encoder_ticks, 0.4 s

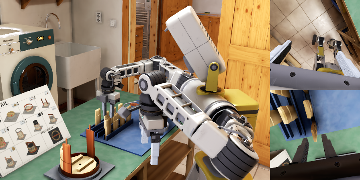R joints 111 83 -113 106 -88 87 154, 378 -424 966, 0 0 -100, -74 67 0, 33. L joints 117 62 -82 118 -63 111 -118, 329 248 1151, 0 0 -100, 0 -100 0, 110. Torso joints 422. Base. Camera 537 1050 1638, -18 -92 -34, -98 19 2
3312,2992,762,3250,1048,3041,3800,33,3378,2751,1111,3391,1336,3307,709,110,422,0,0,2048

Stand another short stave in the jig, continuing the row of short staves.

3305,2994,760,3252,1038,3033,3803,33,3379,2750,1111,3391,1336,3307,709,110,421,0,0,2048
